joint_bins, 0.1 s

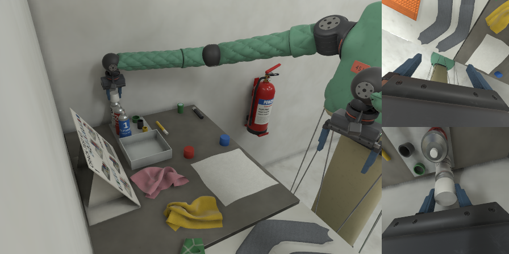R joints 55 54 -42 53 49 -90 83, 855 -845 188, -2 -26 -97, 100 -5 -1, 45. L joints 81 54 -75 138 -89 99 -86, 518 167 385, 0 0 -100, 18 -98 0, 110. Torso joints 856. Base. Camera 1175 442 838, -44 -71 -55, -86 51 3

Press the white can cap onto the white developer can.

128 128 128 127 128 128 128 82 128 128 128 128 128 128 128 255 128 128 128 128
